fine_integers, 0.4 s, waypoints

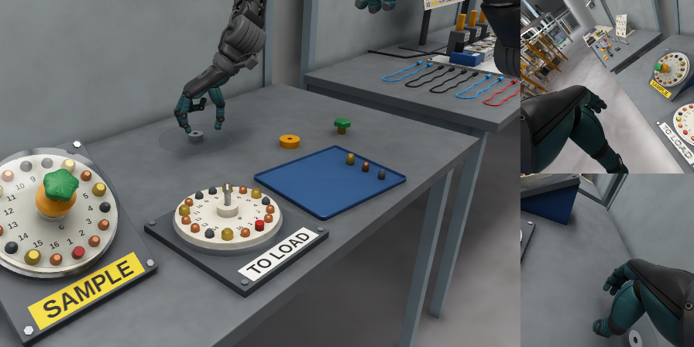R 369 -415 89, 1 1 -100, 83 -56 0, 54, tips 15 12 124, 23 81 126, 6 81 125, -10 40 66. L 499 94 436, 0 0 -100, -100 0 0, 96, tips 15 12 123, 21 -106 124, 4 -106 125, -13 -107 122. Base. Camera 1038 378 507, -65 -60 -47, -68 73 1
36911,-41511,8900,-27709,-14769,-134,5394,1509,1234,12434,2337,8126,12556,631,8129,12540,-973,4013,6606,49892,9429,43577,22211,-22209,5,9600,1505,1199,12309,2110,-10566,12423,397,-10620,12530,-1255,-10689,12155,0,0,0

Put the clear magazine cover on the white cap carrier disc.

30390,-52274,5249,-30565,-7404,27,5440,1522,1199,12436,2335,8145,12557,628,8142,12539,-975,3989,6576,49881,9401,43560,22220,-22211,1,9600,1505,1199,12308,2110,-10566,12424,397,-10620,12530,-1255,-10689,12154,-4,0,0
